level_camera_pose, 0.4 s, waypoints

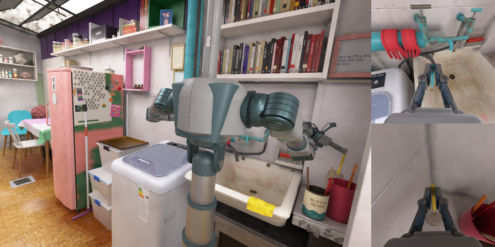R 874 249 947, 83 45 -32, -36 -1 -93, 9. L 271 219 1210, 70 46 55, 62 0 -79, 9. Base. Camera 539, 1 16 99, 100 -6 0
R718562487583545468464499407009 L568555553570546555562500421009 B500500500

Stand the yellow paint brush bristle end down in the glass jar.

R717579487583545468464499407000 L568555553570546555562500421000
